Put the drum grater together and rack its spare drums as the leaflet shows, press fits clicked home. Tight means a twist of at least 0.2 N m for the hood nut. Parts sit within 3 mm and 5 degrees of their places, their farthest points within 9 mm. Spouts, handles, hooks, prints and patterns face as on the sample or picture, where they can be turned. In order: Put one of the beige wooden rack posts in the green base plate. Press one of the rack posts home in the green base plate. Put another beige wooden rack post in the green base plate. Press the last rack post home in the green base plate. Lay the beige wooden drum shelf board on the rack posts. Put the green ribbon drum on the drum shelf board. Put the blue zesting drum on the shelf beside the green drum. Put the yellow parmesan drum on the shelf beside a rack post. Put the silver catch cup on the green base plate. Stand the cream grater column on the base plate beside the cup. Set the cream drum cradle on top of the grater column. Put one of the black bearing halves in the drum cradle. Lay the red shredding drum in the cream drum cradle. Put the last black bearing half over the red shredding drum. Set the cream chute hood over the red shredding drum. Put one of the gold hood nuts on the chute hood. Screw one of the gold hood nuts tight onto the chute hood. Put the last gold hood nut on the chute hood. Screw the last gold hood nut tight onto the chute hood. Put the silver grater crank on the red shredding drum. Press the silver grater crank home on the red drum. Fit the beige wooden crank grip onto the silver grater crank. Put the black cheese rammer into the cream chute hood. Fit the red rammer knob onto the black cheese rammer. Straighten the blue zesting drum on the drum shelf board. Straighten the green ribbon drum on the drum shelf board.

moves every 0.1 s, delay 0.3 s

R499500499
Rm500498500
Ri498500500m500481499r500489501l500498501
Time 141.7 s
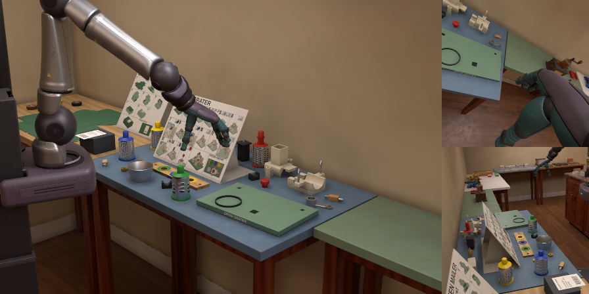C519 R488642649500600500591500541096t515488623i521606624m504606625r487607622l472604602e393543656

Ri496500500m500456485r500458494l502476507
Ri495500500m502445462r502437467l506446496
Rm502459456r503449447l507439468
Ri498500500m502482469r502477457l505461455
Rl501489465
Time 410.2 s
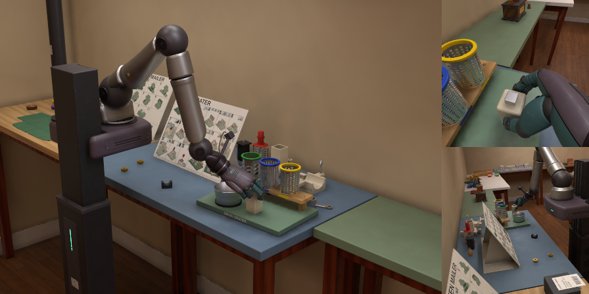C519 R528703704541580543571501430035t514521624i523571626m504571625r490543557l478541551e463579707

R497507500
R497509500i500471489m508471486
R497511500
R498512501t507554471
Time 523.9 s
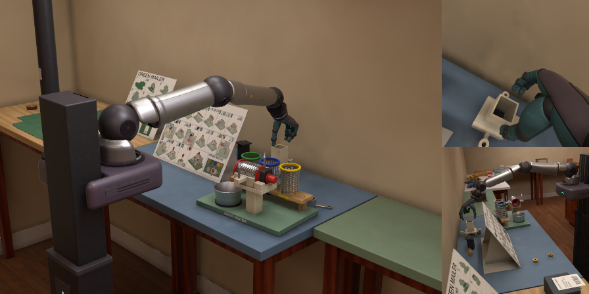C519 R558692806488598512573500569066t515507624i524587625m507588625r490540566l478539560e496619709

R498507499
R498507499
R498506499
R498506499
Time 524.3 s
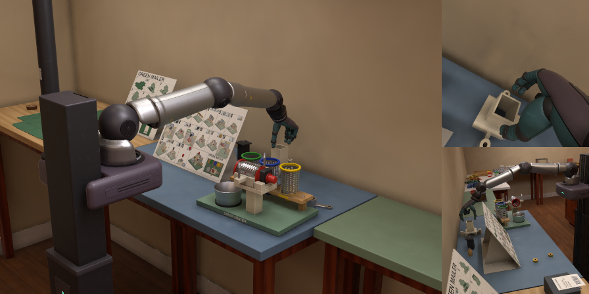C519 R558695806488598512573500568066t515507624i524587625m507588625r490540566l478539560e496621710

R498506499
R498506499
R498507500
R498507500
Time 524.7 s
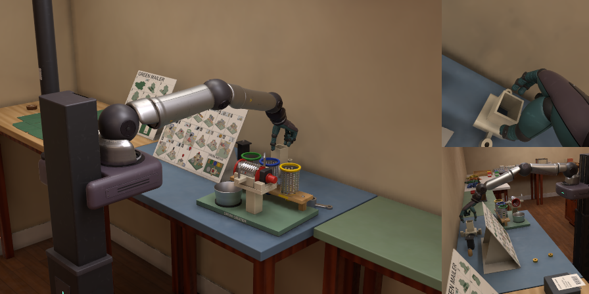C519 R558697807488598512573500568066t515507624i524587625m507588625r490540566l478539560e496622710

R498507499
R499504499
hold
hold
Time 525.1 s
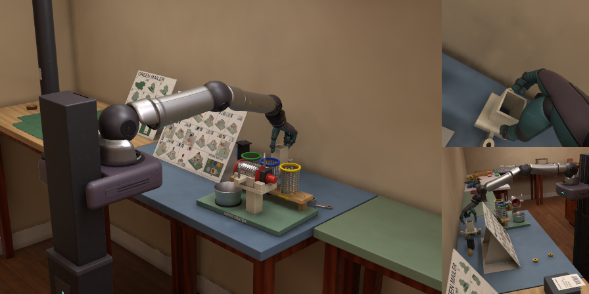C519 R557700807488598512573500568066t515507624i524587625m507588625r490540566l478539560e495624711

hold
Rt500505500i500495500m500495500
hold
Rt500505500i500495500m500495500
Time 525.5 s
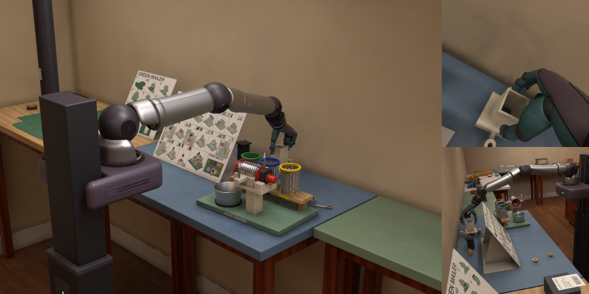C519 R558701807488598512573500568066t515507624i524587625m507588625r490540566l478539560e495625711

Rt500504500i500495500m500495500
Rt500504500i500495500m500495500
Rt500504500i500495500m500495500
Rt500504500i500495500m500495500
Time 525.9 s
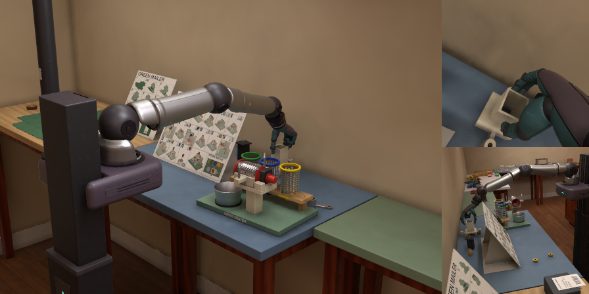C519 R558701807488598512573500568055t515512624i523581625m507582626r490540566l478539560e495625711

Rt500504500i501500500m500494500
Rt500504500i500501500m500500499
Rt500507499i500496500m500497499r500500499l500500499
Rt501518497i499490499m499491498r500500497l501500497
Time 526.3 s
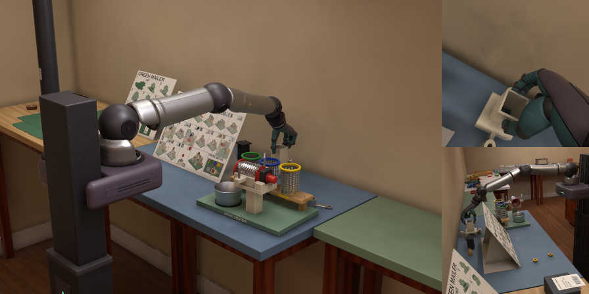C519 R558701807488598512573500568046t515516624i524577625m507576626r490540566l478539560e495625711

Rt502527493i499485497m499485496
Rt502527493r500500497l501501497
R499499498t502529492i498485497m500484495r500500497l501501497
Rr500500497
Rr500500497l500500498
R499498498i499485497r500500497l500500498
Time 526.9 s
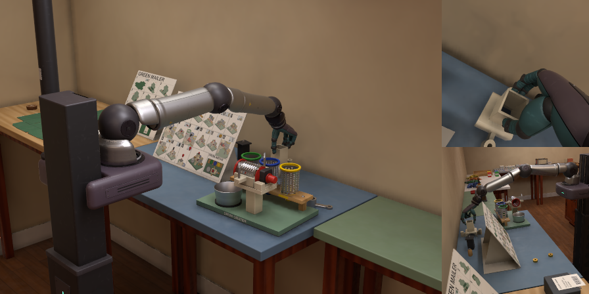C519 R557701807488598512573500568042t515518624i524575625m506575625r490540563l479539557e495625711

R499494498
R499487497r500501497l500501498e503495496
R498476492
R495464485
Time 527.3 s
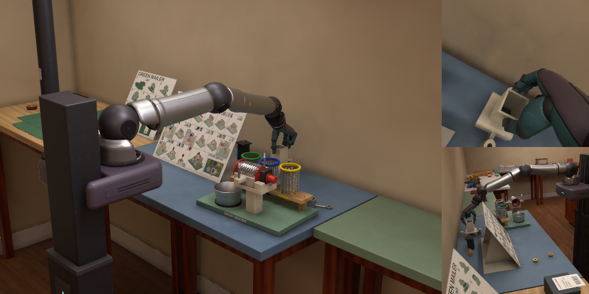C519 R557701807488598512573500568042t515518624i524575625m507575625r490540559l479540554e495624711

R491454473r499501499l500501499
R488448463500499500500
R486445455500499500500
R485445452r500502499
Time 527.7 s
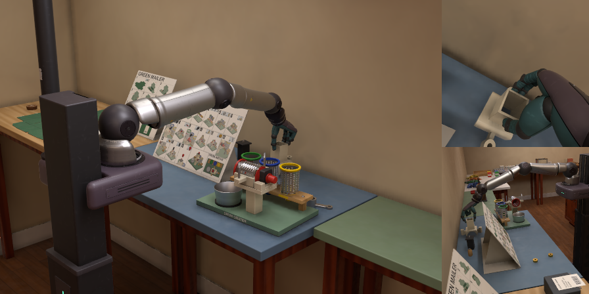C519 R557693805488598512573500568042t515518624i524575625m507575625r490541557l479541552e498613705

R484444451500499500500
R484445451
R484444451500498500500
R484444451
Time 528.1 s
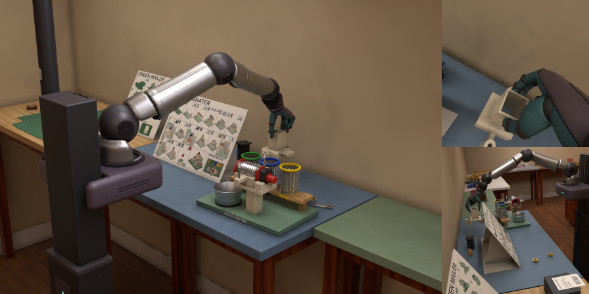C519 R552676791488598513573500569042t515518624i524575625m507575625r490542556l478542551e497590691

R484444451e483460450
R483444452500499501500e481464451
R484446454499498501500
R485451455
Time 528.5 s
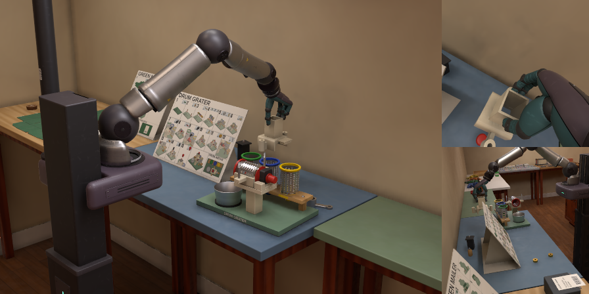C519 R547659775489599513572499570042t515518624i524575625m507575625r490543556l478542551e491573675

R485462455
R484474452
R482486446500499500500
R481495440
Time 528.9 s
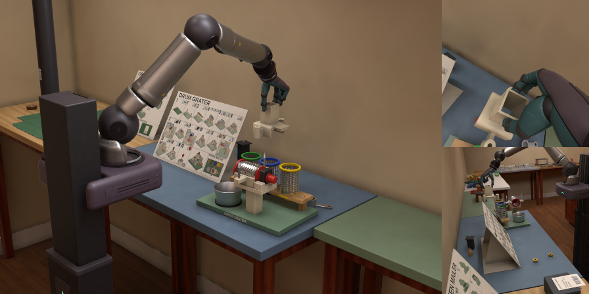C519 R542642760488599512571500570042t515518624i524575625m507575625r490543556l478542551e483563660

R479500435500498500500
R478502432e471490449
R477502431e469493448
R478503432500499501500e468495450
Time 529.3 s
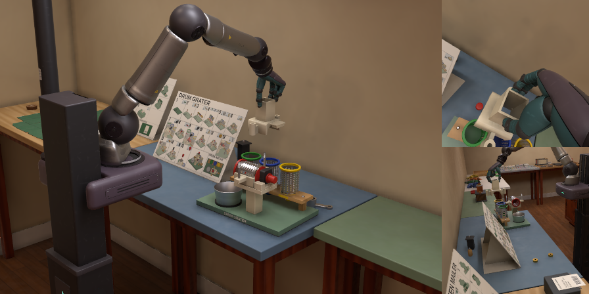C519 R537638743488599512570500571042t515518624i524575625m507575625r490543556l478542551e474556646

R479505436
R481507444500499501500
R486510458
R490512472500499500500t504529493
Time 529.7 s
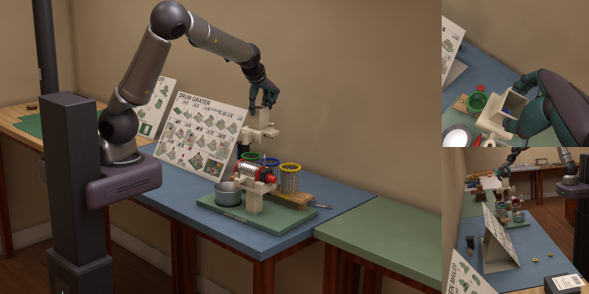C519 R529639721488599512569500572042t515518624i524575625m507575625r490543556l478542551e463554630

R495511485
R497509494
R499505498
hold
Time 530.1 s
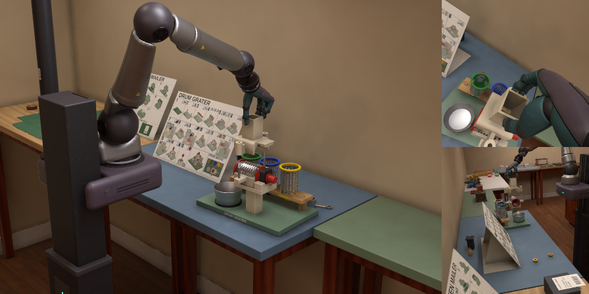C519 R525643707488598512569500573042t515518624i524575625m507575625r490543556l478542551e458555622

hold
Rt502529492m499486496
hold
hold
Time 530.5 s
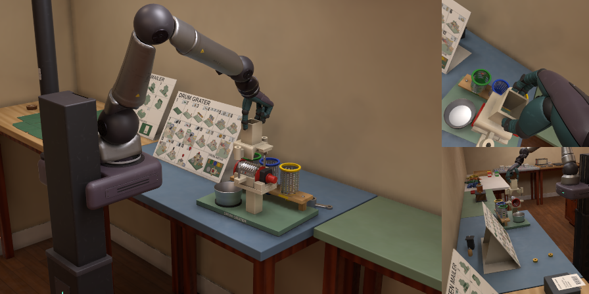C519 R525645706488599512569500573042t516518625i524575625m507575625r490543556l478542551e459555622

hold
hold
R499498501
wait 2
R499499500t501529492
hold
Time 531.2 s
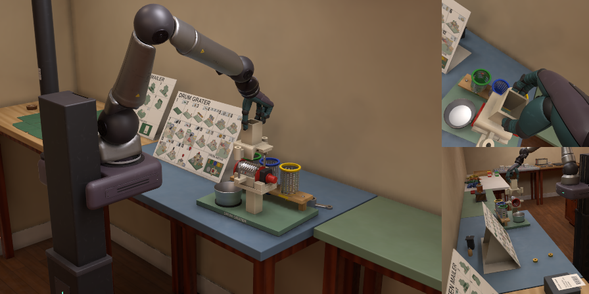C519 R525645707488599512569500573042t516518625i524575625m506575625r490543556l478542551e459555622

hold
hold
R500501500499499500500
R501503500499498500500
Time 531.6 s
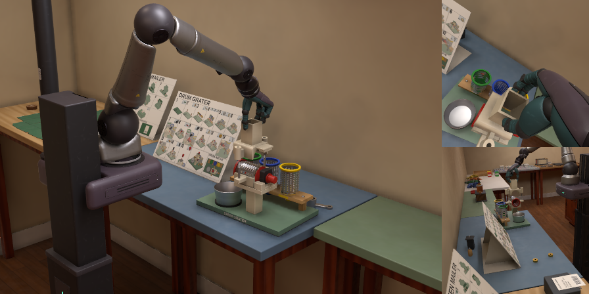C519 R525645707488599512569500573042t515518624i524575625m506575625r490543556l478542551e459555622

R501505500
R501506500
R500506500499499499500
R500506499
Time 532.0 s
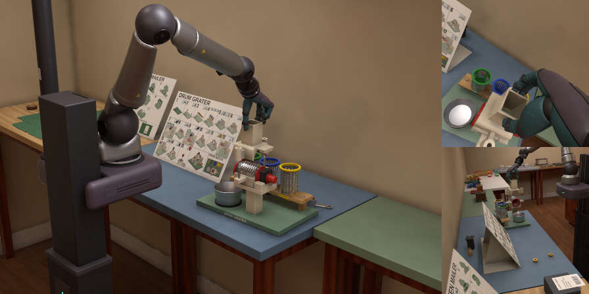C519 R525646707487599511567501574042t515518624i524575625m506575625r490543556l478542551e460556622

R499506499
R499506500
R499506500
R499506500
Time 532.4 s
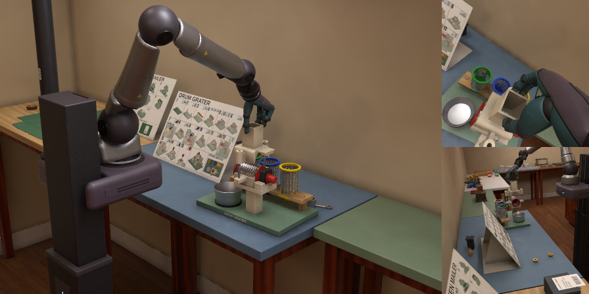C519 R526648707488599510567501574042t515518624i524575625m506575625r490543556l478542551e462556622

R499506499
R499506499
R499506499
R499506500
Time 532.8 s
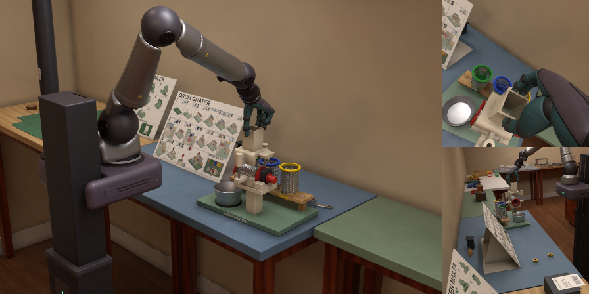C519 R526651707488599510567501574042t515518624i524575625m506575625r490543556l478542551e463557623

R499506500
R499506500
R499506499
R499507499
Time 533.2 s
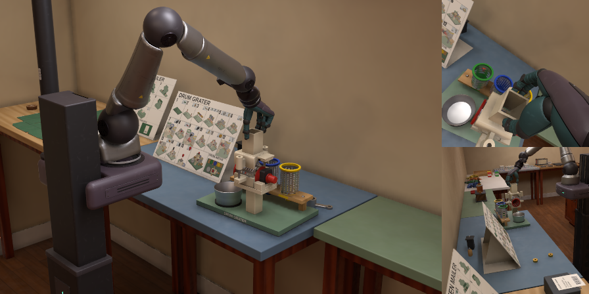C519 R525653707488599510567501574042t515518624i524575625m506575625r490543556l478542551e464557623

R499506499
R499506500
R499506500
R499506500
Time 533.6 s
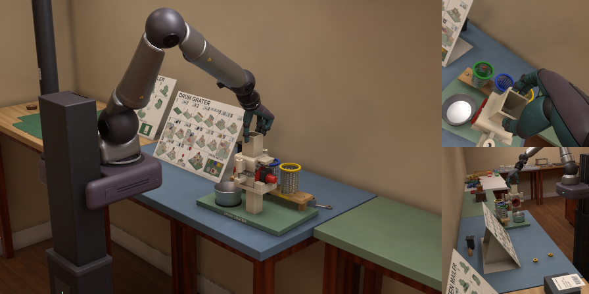C519 R526656707488599510567501574042t515518624i524575625m506575625r490543556l478542551e466558623

R499506499
R499506499
R499506499
R499507500
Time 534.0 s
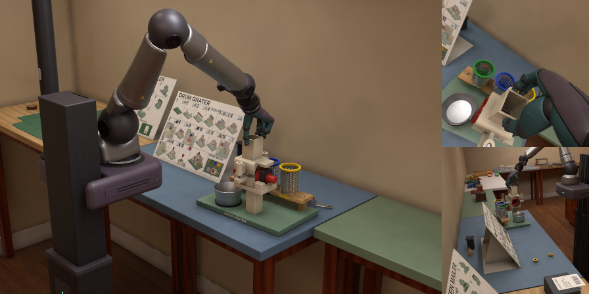C519 R526658707488599510567501574042t515518624i524575625m506575625r490543556l478542551e467559624

R499506500
R499504500
hold
hold
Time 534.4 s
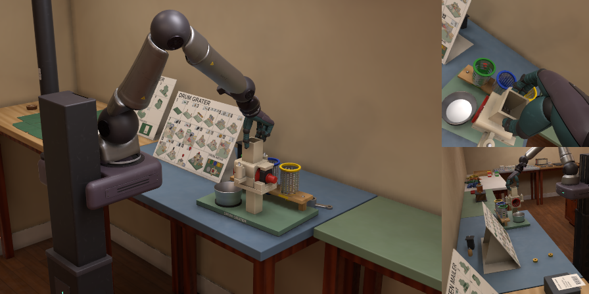C519 R526661707488599510567501574042t515518624i524575625m506575625r490543556l478542551e469559624

R499499500
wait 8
R499500499t501516497i499492499m500492498
R499501499t500502500i500499500m500499500
R499502499t500498500i500502500m500502500
Rt500496500i500504500m500504500
Rt500491500i500509500m500509500r500499502l500499501
Ri500509500m500509500r500497503
Rt500495500i500504500m500505500r500498506l500498505
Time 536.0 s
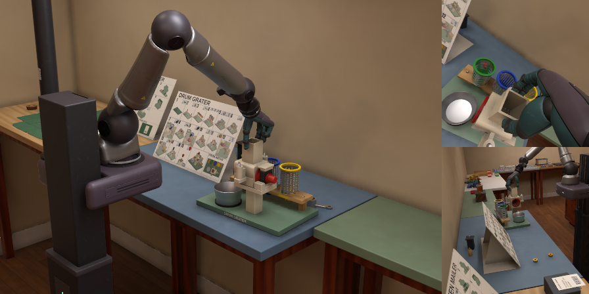C519 R526661707488599510567501574046t515516625i524577625m506577626r490543556l478542551e469559624

Rt500499500r500499504l500499504
Rt500501500m500499500
Rr500500502l501500502
R499498499r500500502
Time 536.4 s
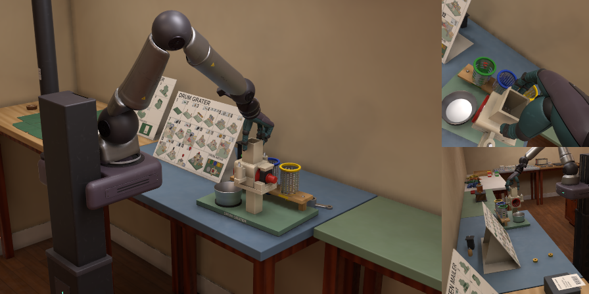C519 R526662707488599510567501574062t515508625i524585625m506586626r490540560l478540554e469560624

R499496499r500500502l501500502
R500492499r500500502l500500502
R501486498r500500502
R502481497r500500502
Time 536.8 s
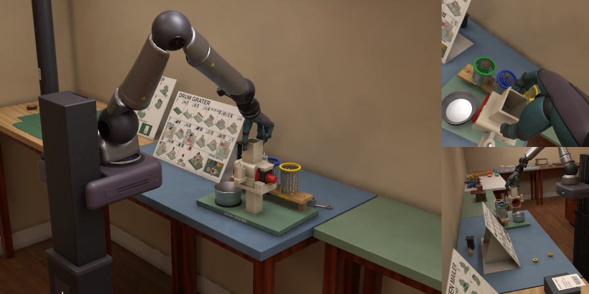C519 R526661707488599510567501574061t515509625i524584626m506585626r490541563l479539557e469559624

R502478497l501500501
R501479497
R501484498
R500489498
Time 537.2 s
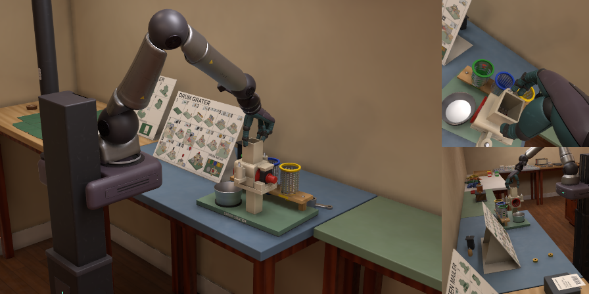C519 R526656706488599510567501574061t515509625i524584626m506585626r490541566l479539559e466558623

hold
hold
hold
hold
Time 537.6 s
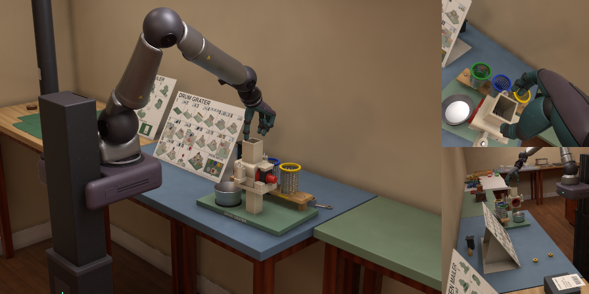C519 R527652705488599510567501574061t515509625i524584626m506585626r490541566l479539559e464558622

Ri500501500m500499499
Rt500496501i498506501m499491498
Rt500488500i495513500m499474483
Rt500482499i493517499m499462462
Rt500484498i493514498m500471456
Rt500490498i496508498m501487468
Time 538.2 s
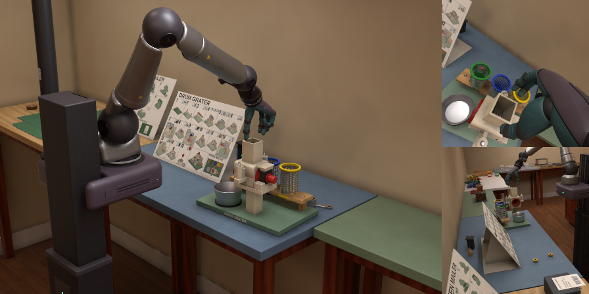C519 R527652705488599510567501574063t515504625i522591626m506573621r490541566l479539559e464558622

Rm501497486
Rm501499495
hold
R497500502t500510501i499490502m500500499
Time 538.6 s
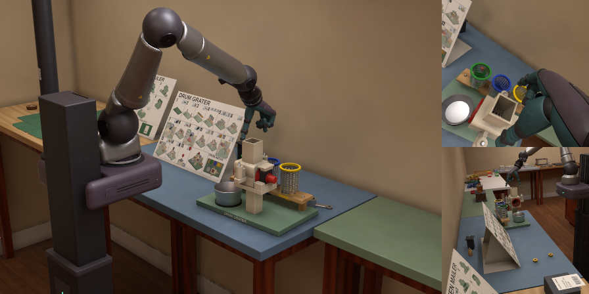C519 R527652705488599510567501574071t515489623i515606624m506544576r490541566l479539559e464558622

R492502506t500511501i499488501
R483507513500499500500t500514501i500487501
R472512523500497499500t500512500i500489500
R462516532499496498500t500512500i500487500
R453520539499496498500t500513500i500488500
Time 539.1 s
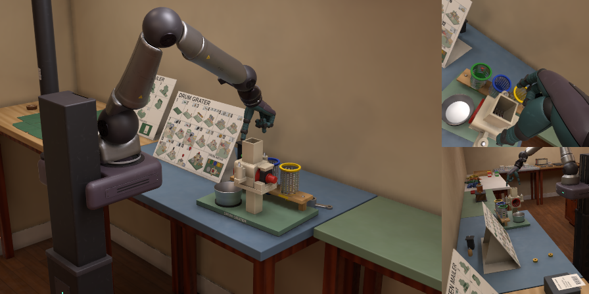C519 R526652707488599510567501574056t515498624i515595625m506543574r490541566l479539559e464557623

R449522542499496498500t500502500i500499500
R447523543499496499500t501511499i501491499m500500498r500500499l500500499
R449522541500496499500t500502500i500496500m500500499r500499500l500499500
R453520538500496498500t500503500m500500501
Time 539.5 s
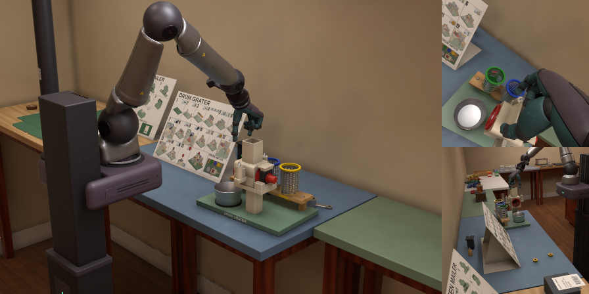C519 R514658717489599508564501577034t515513625i515580625m506543574r490541566l479539559e463552635

R457518534500497498500t500505500i500494500m500500501
R460516532499497498500t501516497i502484497m500500497r500500497l500501498
R462515530499497499500t499500500i500501500m500501500r500501500l500501500
R463514530500496499500t499495501m500500501
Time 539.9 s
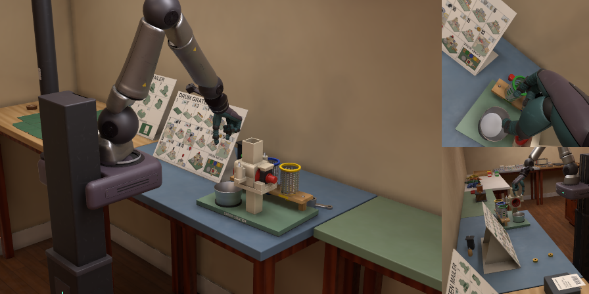C519 R498665731490599507560500580029t515516624i515576625m506543574r490540566l479538559e460548653

R463515530500496499500r500500502
R461516532500496498500e480503547
R458518534499496498500e478506549
R453520537499496498500
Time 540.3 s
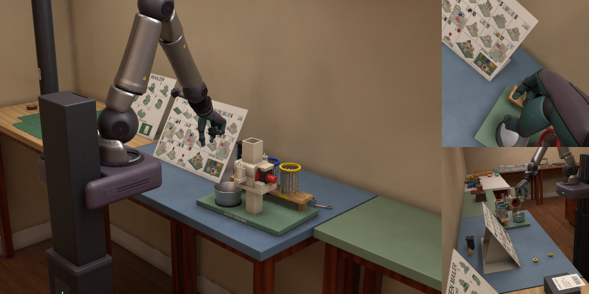C519 R486671741491599506558500582025t515519624i515575625m506544574r490541566l479539559e454547670

R450521540499496498500
R447522542499496498500
R446522543500495498500
R445523543500495498500
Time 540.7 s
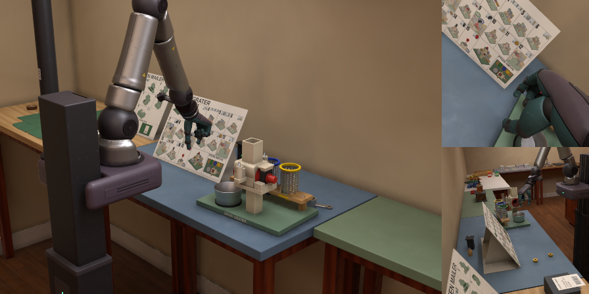C519 R472677753492600505554500584028t514517625i515576625m506543574r490540566l479539559e446550686

R446523543500495498500
R446523543499495498500
R446523543499496498500
R446523543499496499500
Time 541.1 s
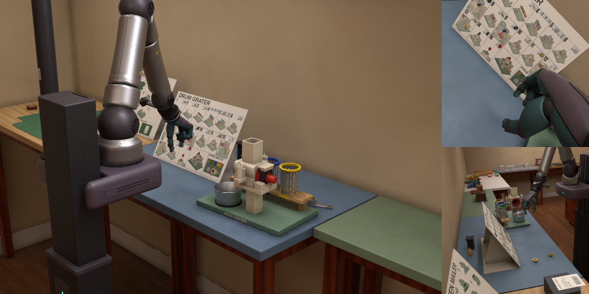C519 R455685767494600504550500587028t514517625i515576625m506543574r490540566l479539559e433556703

R446522543500496499500
R446522542500495498500
R446522542500495498500
R446523542500495498500
